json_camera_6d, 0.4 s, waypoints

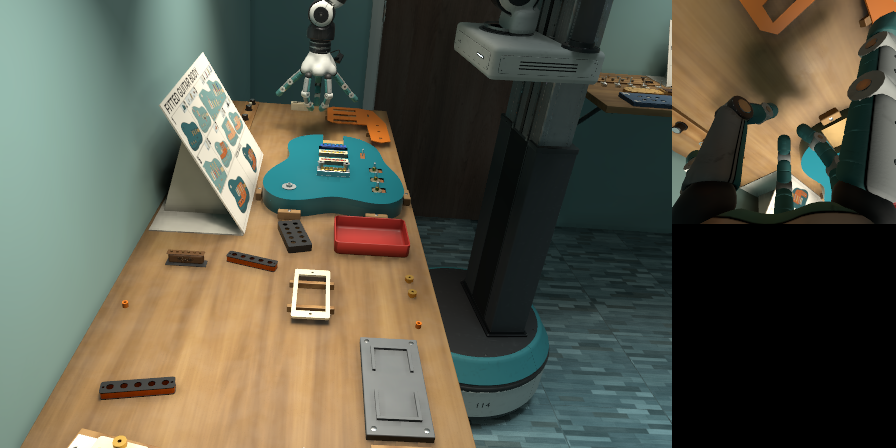R -56 -347 1640, -7 87 48, 0 49 -87, 34, tips 0 -25 147, 111 -36 131, 15 20 146, -15 20 147, -112 -36 130. Base. Camera 600, 7 -87 -49
{"arm": {"position": [-0.056, -0.347, 1.640], "rotation": [0.997, 0.063, 0.037, 0.001, 0.485, -0.874], "gripper": 0.034, "thumb": [0.000, -0.025, 0.147], "index": [0.111, -0.036, 0.131], "middle": [0.015, 0.020, 0.146], "ring": [-0.015, 0.020, 0.147], "little": [-0.112, -0.036, 0.130]}, "base": [0.000, 0.000, 0.000]}

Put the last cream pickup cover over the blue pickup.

{"arm": {"position": [-0.088, -0.421, 1.768], "rotation": [0.997, 0.065, 0.036, 0.000, 0.492, -0.871], "gripper": 0.034, "thumb": [0.000, -0.025, 0.147], "index": [0.113, -0.037, 0.129], "middle": [0.015, 0.020, 0.147], "ring": [-0.015, 0.020, 0.147], "little": [-0.112, -0.036, 0.130]}, "base": [0.000, 0.000, 0.000]}
